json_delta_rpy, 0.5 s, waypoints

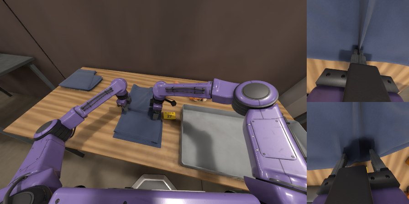R 518 -2 32, 1 11 -99, 100 -3 0, 70. L 556 200 17, 0 0 -100, -98 19 0, 4. Base. Camera 128 2 585, 66 2 -75, 3 -100 0

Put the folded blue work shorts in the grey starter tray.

{"right": {"position": {"x": -5.4, "y": -21.5, "z": -1.6}, "rotation": {"roll": 5.7, "pitch": -0.5, "yaw": 8.3}}, "left": {"position": {"x": -0.6, "y": 0.7, "z": -2.2}, "rotation": {"roll": 0.1, "pitch": 0.2, "yaw": 0.0}, "grip": 0.06}}
